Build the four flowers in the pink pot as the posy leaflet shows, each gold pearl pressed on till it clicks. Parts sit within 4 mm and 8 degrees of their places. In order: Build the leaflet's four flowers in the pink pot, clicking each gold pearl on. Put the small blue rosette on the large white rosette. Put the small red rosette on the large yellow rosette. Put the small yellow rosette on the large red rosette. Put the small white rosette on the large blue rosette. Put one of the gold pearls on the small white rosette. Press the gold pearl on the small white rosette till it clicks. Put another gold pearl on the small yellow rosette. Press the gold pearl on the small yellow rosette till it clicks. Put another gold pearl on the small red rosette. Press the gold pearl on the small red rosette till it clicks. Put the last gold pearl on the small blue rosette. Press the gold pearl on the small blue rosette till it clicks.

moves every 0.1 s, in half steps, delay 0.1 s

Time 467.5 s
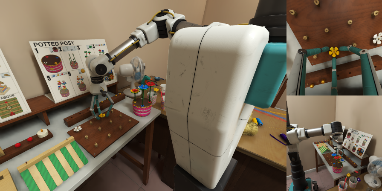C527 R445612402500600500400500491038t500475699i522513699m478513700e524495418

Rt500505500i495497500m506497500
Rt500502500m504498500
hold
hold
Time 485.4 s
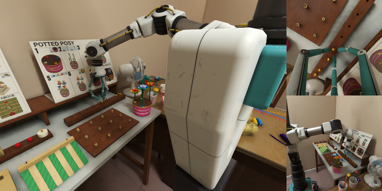C527 R438599430499600500416499555025t500481699i516510699m484510699e523491417

Rm501499500
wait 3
R502516498
R502532498
R502538498
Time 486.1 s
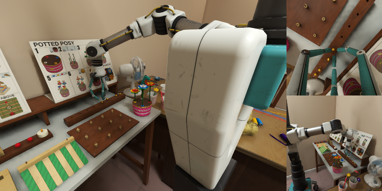C527 R438600430499600500416499555023t500482699i515509699m485509699e522492417

R502530498
R502516498
hold
hold
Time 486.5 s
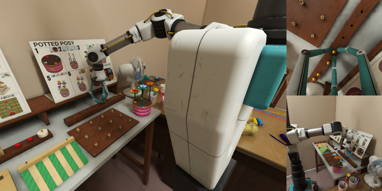C527 R438605430500600500416500555023t500482699i515509699m485509699e522495417

hold
Rt500504500i496498501m504498501
hold
Ri496498500m504498500
Ri495497499m505497499
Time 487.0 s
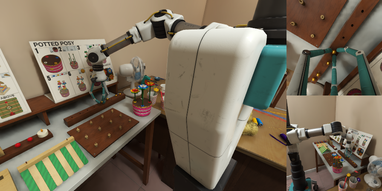C527 R438606430499600500416499555015t500486699i512507700m488507700e522495417

Rt500501500
Ri495497499m505497499
Rt500502500i494498499m505498499
Rt500503500
